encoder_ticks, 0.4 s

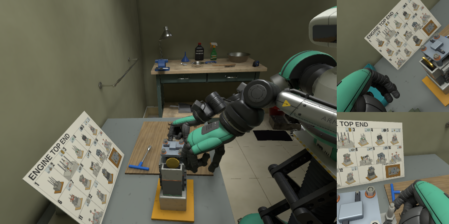R joints 58 14 -54 97 13 -93 98, 582 14 202, 28 38 -88, 81 -59 0, 5, tips 16 33 124, 16 63 125, 6 44 70, -10 40 62, -22 40 55. L joints 122 68 -102 112 84 -69 36, 508 248 314, -2 0 -100, -99 17 2, 24, tips 15 -28 124, 24 -66 125, 6 -67 125, -10 -40 66, -21 -39 59. Torso joints 281. Base. Camera 562 617 646, 6 -89 -44, -100 -5 -4
2712,2212,1436,3157,2201,992,3164,5,16,33,124,16,63,125,6,44,70,-10,40,62,-22,40,55,3438,2826,883,3323,2999,1266,2461,24,15,-28,124,24,-66,125,6,-67,125,-10,-40,66,-21,-39,59,281,0,0,2048

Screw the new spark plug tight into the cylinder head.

2713,2311,1502,3115,2535,1249,2710,11,16,28,124,16,67,124,6,44,70,-10,40,62,-21,40,56,3438,2826,883,3322,2999,1267,2459,24,15,-27,124,24,-66,125,6,-67,125,-10,-41,66,-21,-39,59,281,0,0,2048
